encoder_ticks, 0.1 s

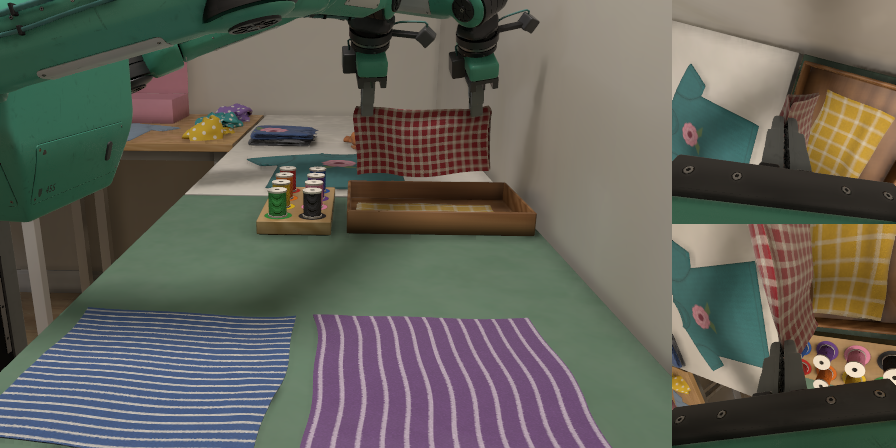R joints 106 -6 -94 72 -62 64 62, 536 269 192, -8 46 -89, 21 -86 -46, 3. L joints 114 28 -116 72 88 -99 -131, 727 319 191, 7 50 -86, 23 -85 -47, 3. Torso joints 488. Base. Camera 664 -848 321, -15 94 -29, 99 16 1
3256,1976,980,2869,1339,2776,2752,3,3345,2367,725,2863,3052,924,555,3,488,0,0,2048

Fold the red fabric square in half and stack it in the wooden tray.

3253,1948,965,2857,1321,2726,2820,4,3343,2382,718,2886,3023,948,511,5,488,0,0,2048
